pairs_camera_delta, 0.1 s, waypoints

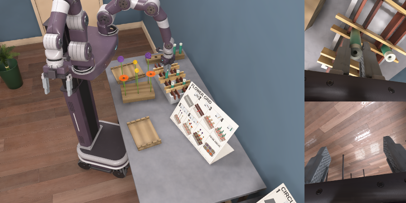R -418 -44 1241, -4 90 44, 99 9 -8, 94. L 104 -225 1967, -2 68 73, 77 -46 45, 20. Base. Camera 1442, 0 -69 -72

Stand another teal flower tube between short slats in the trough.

R: position x=+0 y=+0 z=+0 | L: position x=+0 y=+28 z=+29 rotation rx=-0.5 ry=+0.3 rz=-1.0 grip=-10 | base forward=+0 left=+1 turn_left=+0.0
